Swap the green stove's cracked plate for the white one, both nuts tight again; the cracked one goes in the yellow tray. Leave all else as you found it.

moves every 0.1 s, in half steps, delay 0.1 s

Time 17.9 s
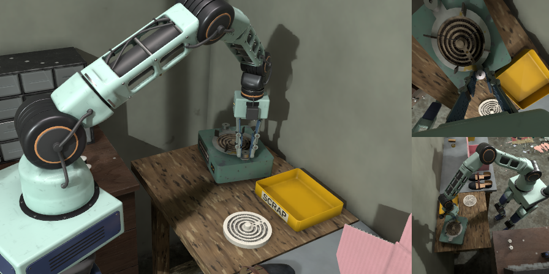C531 R540670520500600499598500521025e504554455

R500498500501386502500e527518472
R500498500503384500500
R500498500503386500500
R500498500500386500500
R500498500500394500500
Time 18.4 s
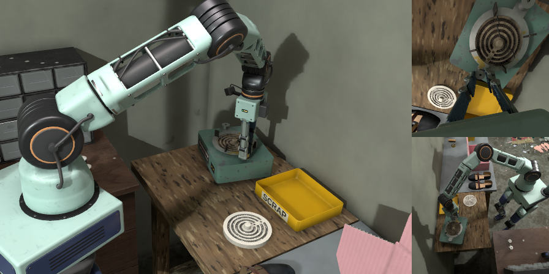C531 R540670520500600499526501596025e510559449

R500498500502434499500
R500498500500476500500
hold
hold
R500498500500508500510
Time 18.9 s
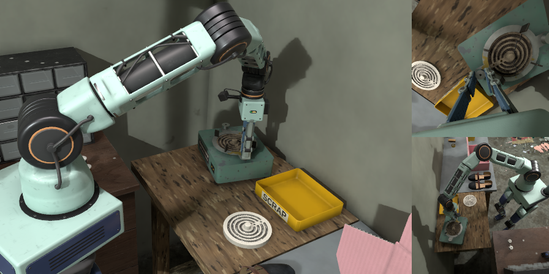C531 R540670520500600499496501600025e511560448

R500498500500524500500
R499500498500562500500e494494505
R500502500500598500500
R500500500500612500500
R498500501500616500500
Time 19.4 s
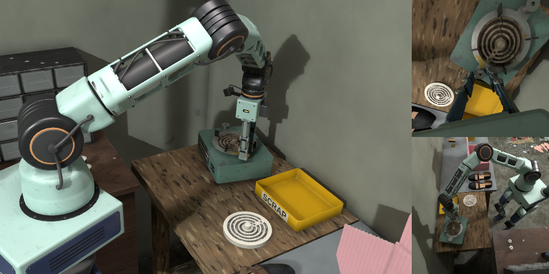C531 R540670520500600500559500581035e508557450

R499500498500618500500
R500500500500616500500
R501500502500618500500
R498500501498618501500e481490522
R500500500498618501500
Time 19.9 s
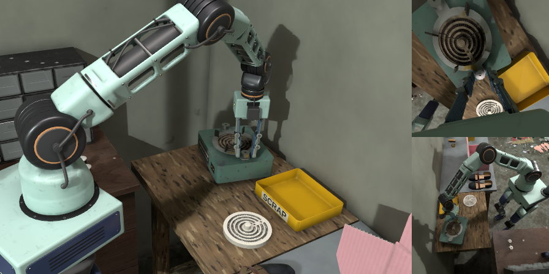C531 R540670520500600500599500483035e502553456

R500500500500620500500
R500500500500616500500
R499500498500618500500
R500500500500618500500
R500500500498620501500
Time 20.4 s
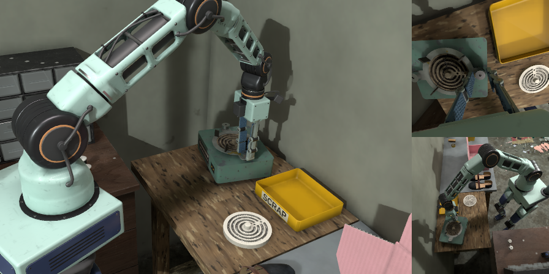C531 R540670520500600500528500404035e495550463

R500500500498618501500
R500500500500618500500e477498522
R500500500499618498500
R500500500497616500500
R498500501500616500500
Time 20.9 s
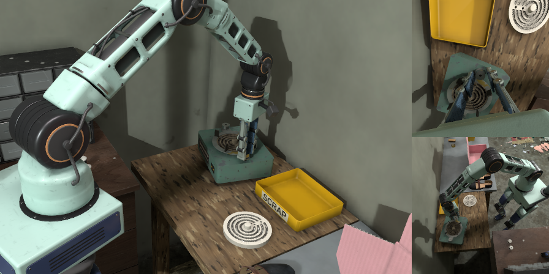C531 R540670520500600500426500433035e488550470

R500500500500618500500
R502500499500618500500
R500502500498614501500e480506523
R499502498498592501500
R500500500499566498485
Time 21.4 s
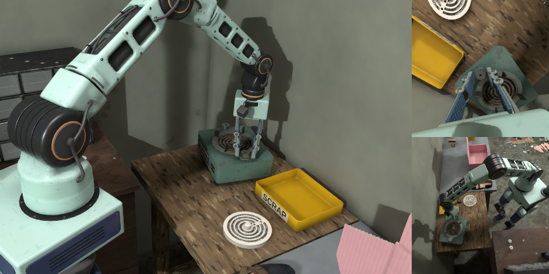C531 R540670520499600500405499530035e482551476

R500500500499538498500
R500500500500510500500
R500500500500458500500
R502500499500410500500
R502500499500386500500
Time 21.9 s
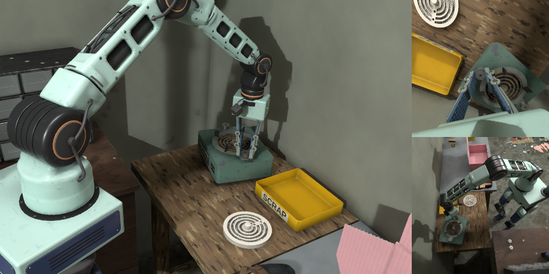C531 R540670520500600500403500525025e481551477

R500500500502382499493
R500500500503384500504
R500498500501384502500e532496469
R500498500500384500500
R500498500500384500500
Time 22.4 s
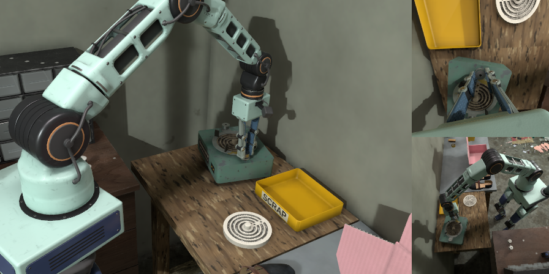C531 R540670520500600500434500425025e488549470

R500498500501384502500
R500498500501386502500
R500498500501386502500
R500498500501386502500
R500498500501388502500e529508468
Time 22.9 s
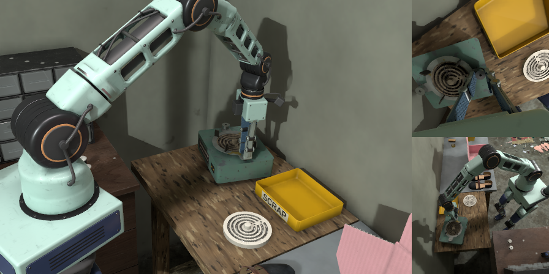C531 R540670520500600500537500407025e494550464

R500498500503386500500
R500498500503386500500
R500498500501386502500
R500498500500386500500
R500498500500384500500
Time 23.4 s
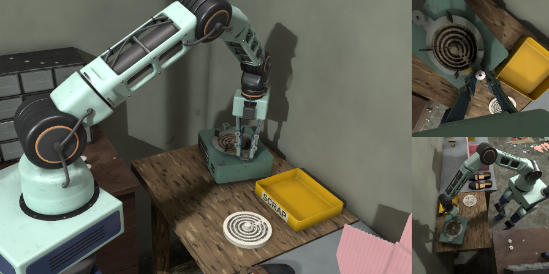C531 R540670520500600500600500499025e502553456

R502498499501384502500
R502498499501386502500e527520472
R502498499500386500500
R500498500500384500500
R500498500501386502500
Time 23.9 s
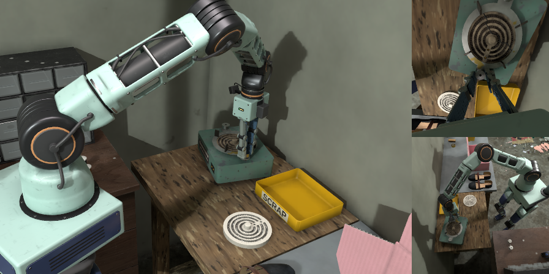C531 R540670520500600499556500583025e508557451

R502498499501394502500
R502498499502432499500
R502498499502478499500
hold
hold
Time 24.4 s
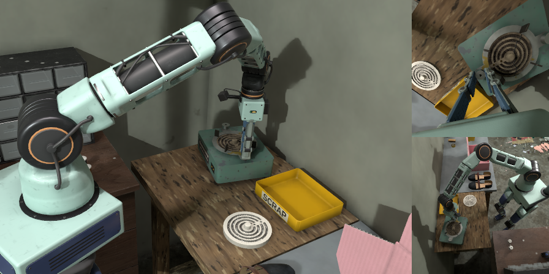C531 R540670520500600500497500600025e511560447

R500498500500508500510
R500498500500524500500
R497500500500562500500e494492505
R497502500500598500500
R500500500500616500500
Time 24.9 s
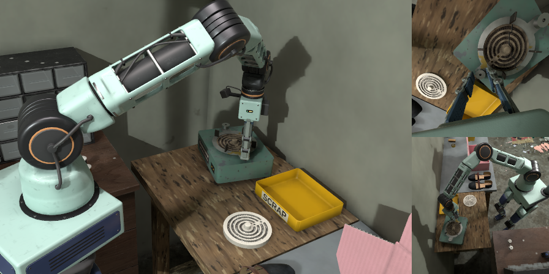C531 R540670520500600500529500596035e510559448

R500500500500618500500
R500500500500618500500
R498500501498616501500
R501500502498618501500
R500500500500618500500
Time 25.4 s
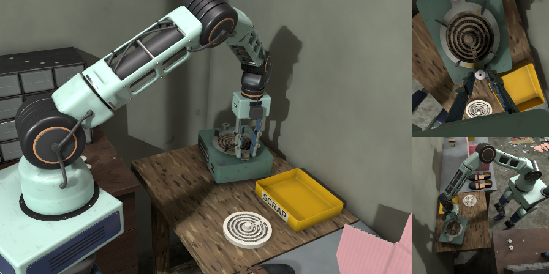C531 R540670520500600500600500506035e503553455

R499500498500620500500e479486518
R500498500500618500500
R500500500498616501500
R500500500500618500500
R500500500499616498500
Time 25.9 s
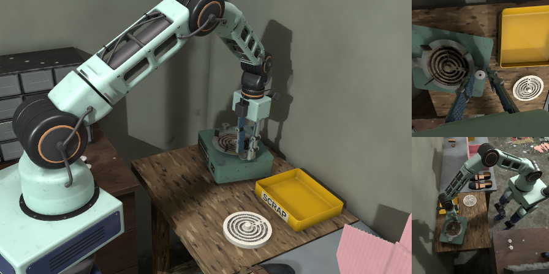C531 R540669520500600500548500412035e496550462

R500500500498618501500
R498500501500618500500
R500500500500618500500e478498521
R500500500500616500500
R502500499498616501500
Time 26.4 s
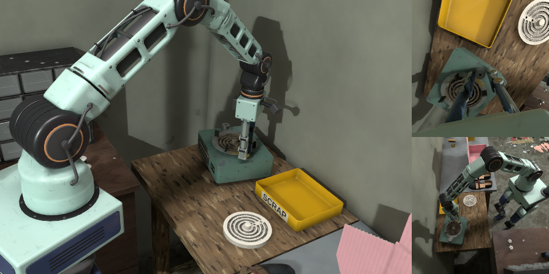C531 R540669520500600500452500412035e491549467

R500500500498618501500
R500500500499616498500
R500502500499616498500
R498502501500614500500
R500500500500592500500
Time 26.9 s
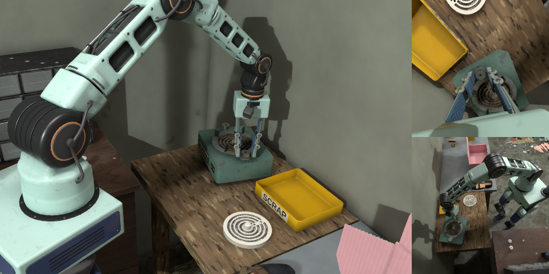C531 R540670520500600500400500505035e483550474

R500500497498566501485e490504510
R500500500498538501500
R501500502500508500500
R500500500500458497500
R500500500502408499500
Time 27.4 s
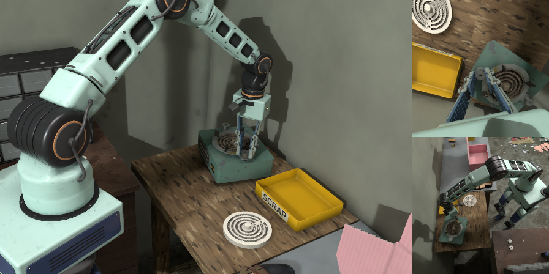C531 R540669520500600500409500541026e481551477

R500500500500388500493
R500500500500386500504
R500500500500384500500
R500500500501384502500
R500500500501386502500e532498469
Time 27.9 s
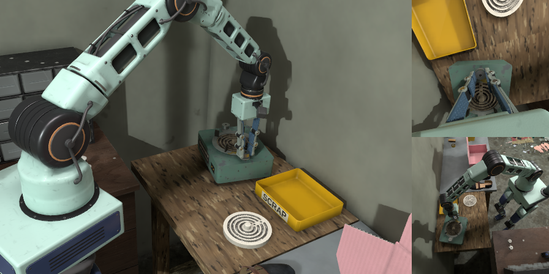C531 R540670520500600500426500433025e487549471

R500500500501384502500
R500498500501386502500
R500498500501388502500
R500498500500384500500
R500498500500384500500
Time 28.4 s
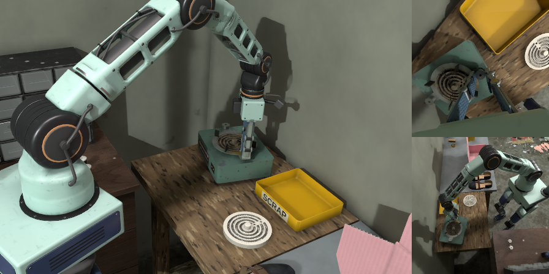C531 R540670520500600500515500401025e493550465

R500498500501386502500
R500498500501384502500e532510469
R500498500501384502500
R500498500501384502500
R500498500501384502500
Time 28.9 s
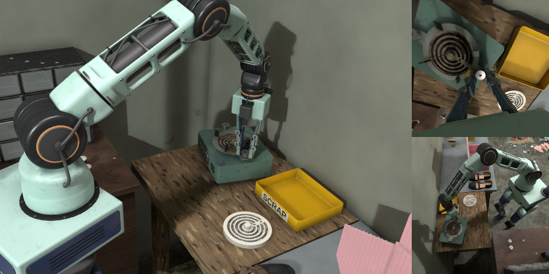C531 R540670520500600500598500479025e502552457

R500498500501388502500
R500498500501388502500
R500498500501386502500
R500498500501384502500e525520474
R500498500501386502500
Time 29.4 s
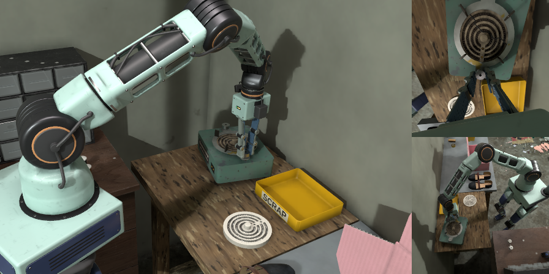C531 R540670520500600499565500576025e508557451

R500498500503386500500
R500498500502394499500
R500498500500432500500
hold
hold
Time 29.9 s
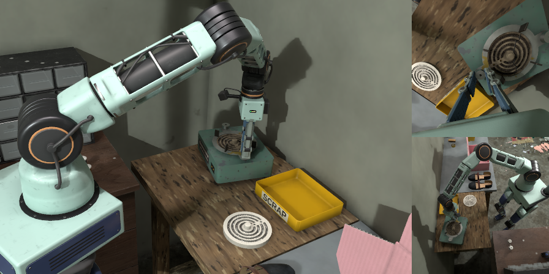C531 R540670520500600499497501600025e511560447

hold
R500498500500508500510
R500498500500522500500
R500498500500560500500
R499502498500598500500e487486512
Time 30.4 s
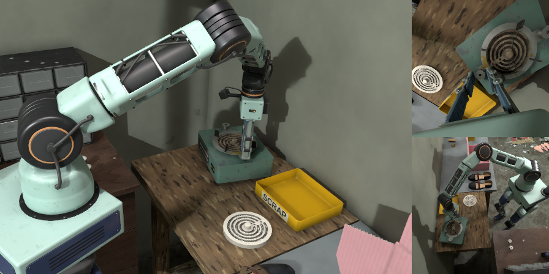C531 R540669520500600500519500598036e510559448

R500500500500616500500
R500500500500616500500
R500500500500618500500
R497500500498618501500
R500500500498618501500e480488520
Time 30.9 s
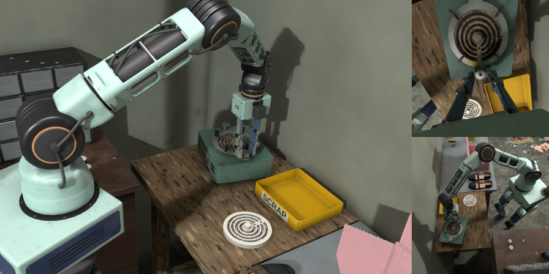C531 R540669520500600500593500537035e506555452

R500500500500616500500
R500500500500618500500
R500498500500616500500
R500500500498618501500
R500500500498616501500
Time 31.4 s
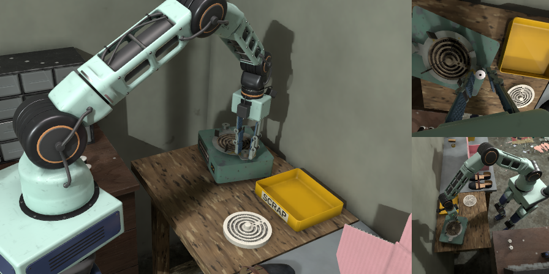C531 R540669520500600500574500433035e499551459

R501500502500616500500
R500500500499616498500e480496523
R499500498498616501500
R500500500500620500500
R500500500500620500500
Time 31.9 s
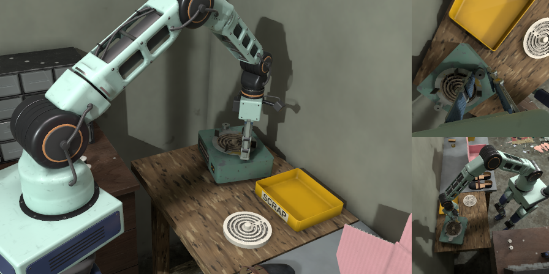C531 R540669520500600500472500404035e493549465

R500500500498618501500
R500500500498616501500
R500502500499616498500
R500502500499618498500
R500500500500614500500
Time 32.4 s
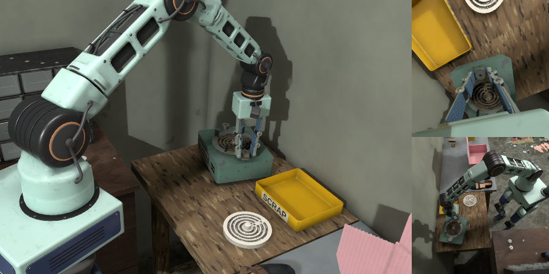C531 R540669520500600500400500495035e483550474

R500500500498590501500
R499500498498568501485
R500500500500538500500
R500500500500508500500
R500500500500458500500e513496488
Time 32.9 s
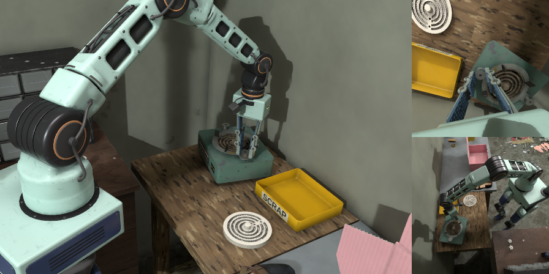C531 R540669520500600500411500545026e480551478

R500500500500410500500
R500500500502386499493
R500500500502386499504
R500500500500386500500
R500500500500384500500
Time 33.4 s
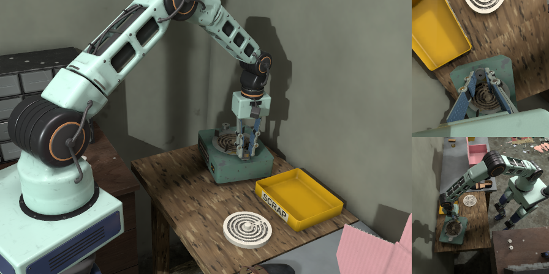C531 R540669520500600499413500451025e486549472

R500500500501384502500
R500500500501384502500e533500468
R500500500501384502500
R500500500501384502500
R500500500501386502500
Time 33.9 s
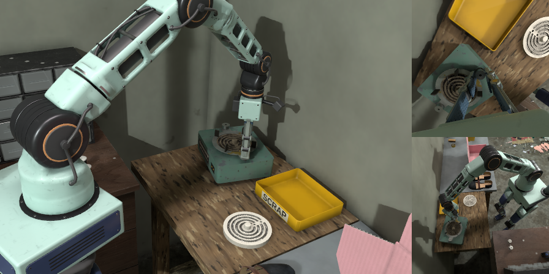C531 R540669520500600500504500400025e494549464

R500500500501384502500
R500500500501384502500
R500498500501388502500
R499498498501386502500
R499498498501386502500e527512470
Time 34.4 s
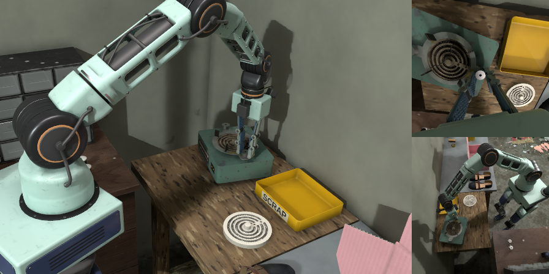C531 R540669520500600500591500458025e500551458

R500498500501386502500
R500498500501386502500
R500498500501386502500
R500498500501386502500
R500498500500384500500
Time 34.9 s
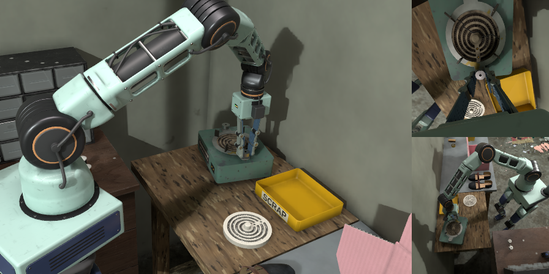C531 R540669520500600500586500552025e505555453

R500498500500386500500e524520475
R500502500501384502500
R500500500501392502500
R500494500502436499500
R500490500502478499500
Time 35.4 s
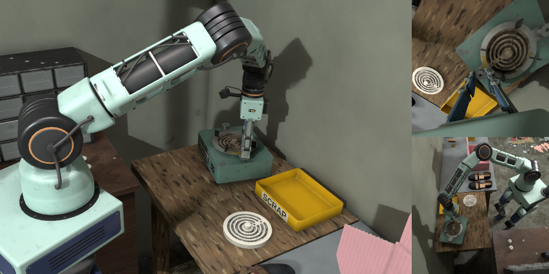C531 R540669520500600500498500600025e511560447

R500494500500496500500
R500498500
hold
hold
R499486498500506500500
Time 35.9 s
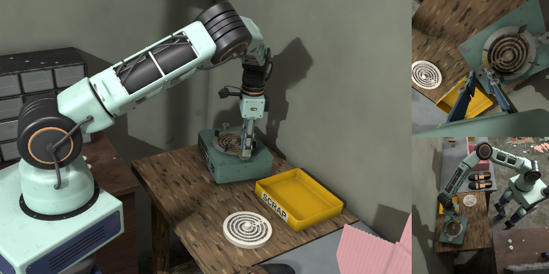C531 R540668520500600500497500600025e511559446

R496470498500520500500
R488462497500552500500
R477466492498584501500
R466476491498598501500
R459486488500602500500
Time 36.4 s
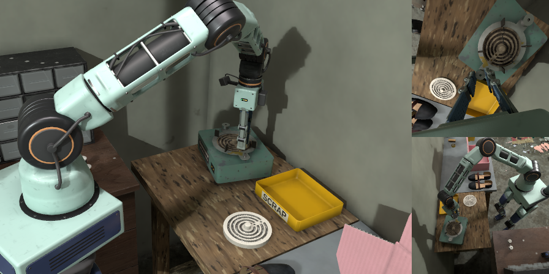C531 R537660519500600500542500591025e507552446

R456498488500602500500e466460505
R459508488498602501500
R466522491498602501500
R474534492498604501500
R484540495498600501500
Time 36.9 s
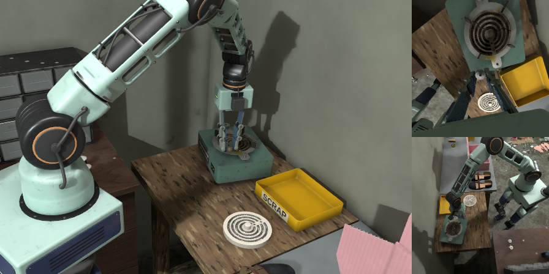C531 R526663516500600500599500516025e498542449

R492542496500590500500
R496536498500558500500
R499526498500522500500
R500516500500506500500
R501508502
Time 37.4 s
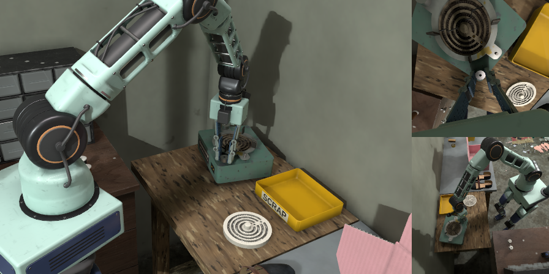C531 R524672515499600500592500462025e495543456

hold
R500500500
hold
hold
R500500500500500500512
hold
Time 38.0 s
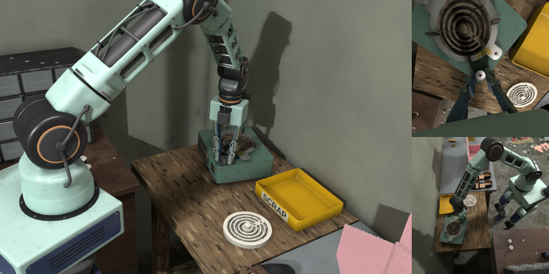C531 R524672515500600500592500462026e495544457

hold
hold
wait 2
R500484500
R500464500500508500500
R500440503500540500500
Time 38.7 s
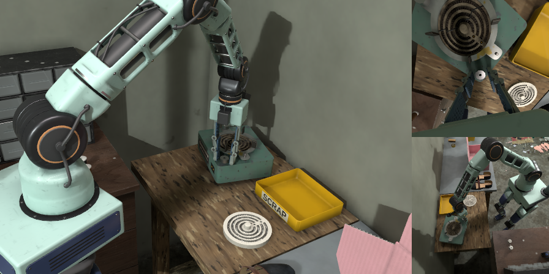C531 R524670515500600500592500461037e493542456

R499428506500574500503
R501424522500596500503e459466506
R502432536498604501500e464484519
R505454556498608501500e472506539
R505478574498608501500e477526557
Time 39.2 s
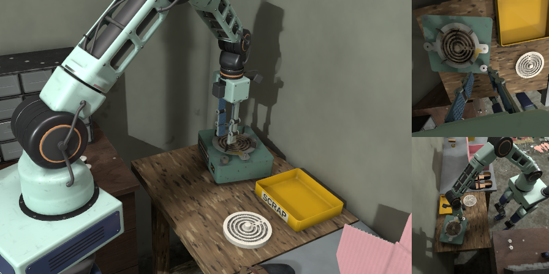C531 R525652521500600501537501407041e484536459

R504504579498606501500e485542566
R505518584499608498500e487556572
R505526584499610498503
R505526581500608500500
R505528581502610499500
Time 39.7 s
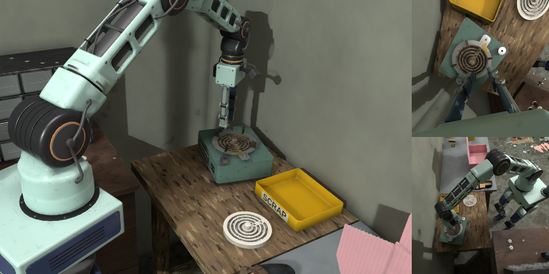C531 R526654543499600499441499420044e480552478

R506530578500606497500
R505530571500596497500
R506530558502578499500
R505524536502546499500
R503518520502520499500
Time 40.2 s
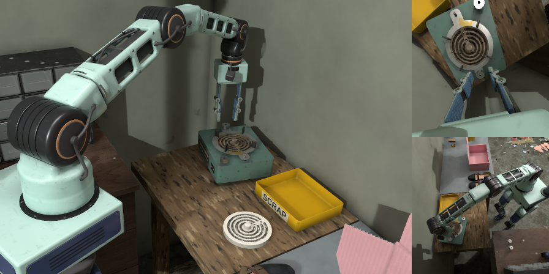C531 R527662561500600499400500492044e479576490

R502508509502506499500
R502502503
R501500502
hold
hold
